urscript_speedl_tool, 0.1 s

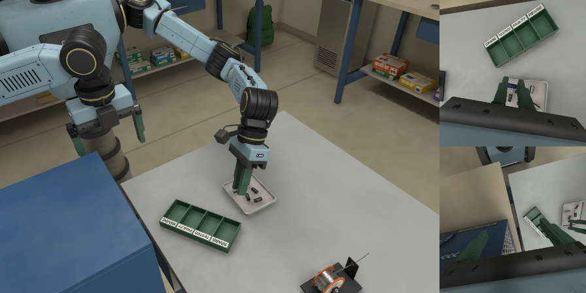R -239 453 547, 0 100 0, 83 0 55, 110. L 23 615 574, -22 91 -35, -36 26 89, 20. Camera 684, -3 64 76, 100 4 0

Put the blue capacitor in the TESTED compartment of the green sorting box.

speedl(in_tool([0.000, 0.000, 0.000, 0.00, 0.00, 0.00]), a=5) # right
rq_move(0) # right
speedl(in_tool([0.073, -0.027, 0.023, -0.18, -0.27, 0.63]), a=5) # left
rq_move(215) # left
